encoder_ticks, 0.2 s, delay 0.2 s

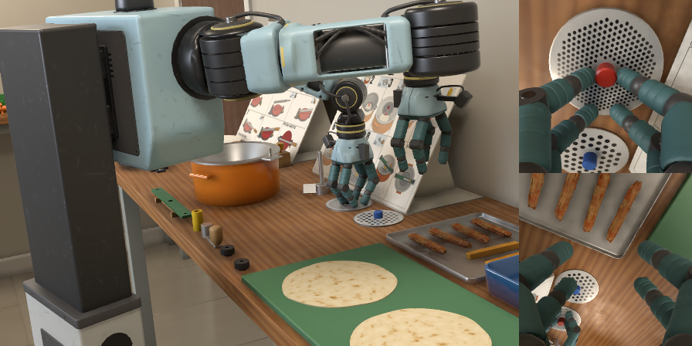R joints 96 59 -98 110 -88 86 41, 454 -239 153, 0 0 -100, -99 -16 0, 53, tips 19 -35 131, 19 35 131, -19 35 131, -19 -36 131. L joints 89 3 -118 61 -76 65 48, 528 12 19, -1 0 -100, 99 -12 -1, 15, tips 19 16 131, 19 -15 131, -19 -14 131, -19 12 131. Torso joints 771. Base. Camera -544 -1079 490, 58 77 -25, 78 -62 -8
3138,2715,938,3294,1045,3031,2518,53,19,-35,131,19,35,131,-19,35,131,-19,-36,131,3062,2084,706,2744,1182,2792,2599,15,19,16,131,19,-15,131,-19,-14,131,-19,12,131,771,0,0,2048

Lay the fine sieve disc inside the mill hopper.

3138,2715,938,3294,1045,3031,2518,53,19,-35,131,19,35,131,-19,35,131,-19,-36,131,3062,2084,706,2744,1182,2792,2599,17,19,17,131,19,-17,132,-19,-6,132,-19,4,131,771,0,0,2048
